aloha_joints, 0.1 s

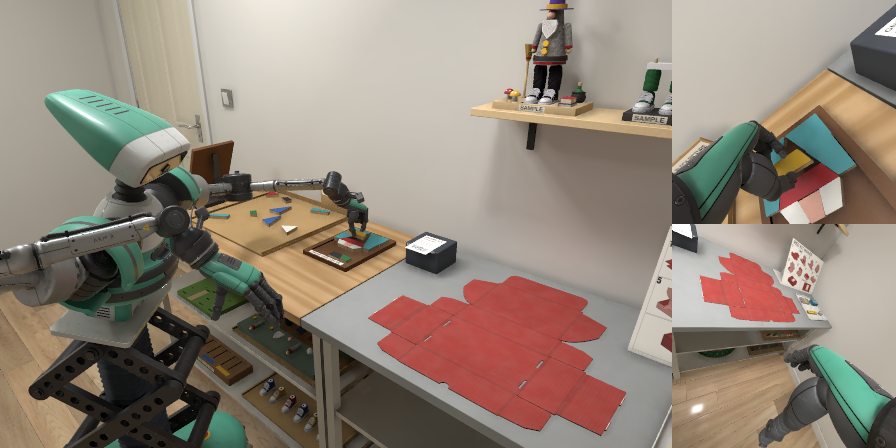R joints 47 116 -11 138 99 -61 44, 404 -290 225, 0 0 -100, 100 0 0, 96, tips 15 -12 123, 21 106 124, 4 106 125, -13 107 122, -28 104 102. L joints 69 64 -52 86 43 -81 65, 605 476 50, -2 0 -100, -67 -74 1, 11, tips 15 -29 124, 15 -66 125, 7 -45 63, -10 -42 56, -22 -41 51. Torso joints 175. Base. Camera 624 -1037 725, -6 92 -39, 100 5 -3
[1.208, 1.117, -0.912, 1.500, 0.742, -1.417, 1.131, 0.12, 0.015, -0.029, 0.124, 0.015, -0.066, 0.125, 0.007, -0.045, 0.063, -0.010, -0.042, 0.056, -0.022, -0.041, 0.051, 0.818, 2.033, -0.199, 2.414, 1.722, -1.073, 0.767, 1.00, 0.015, -0.012, 0.123, 0.021, 0.106, 0.124, 0.004, 0.106, 0.125, -0.013, 0.107, 0.122, -0.028, 0.104, 0.102, 0.175, 0.000, 0.000, 0.000]

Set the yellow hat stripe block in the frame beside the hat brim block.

[1.212, 1.101, -0.916, 1.489, 0.728, -1.418, 1.136, 0.00, 0.016, -0.040, 0.121, 0.017, -0.056, 0.123, 0.007, -0.045, 0.063, -0.010, -0.042, 0.056, -0.021, -0.041, 0.052, 0.817, 2.032, -0.199, 2.413, 1.723, -1.073, 0.767, 1.00, 0.015, -0.012, 0.123, 0.021, 0.106, 0.124, 0.004, 0.106, 0.125, -0.013, 0.107, 0.122, -0.028, 0.104, 0.102, 0.175, 0.000, 0.000, 0.000]
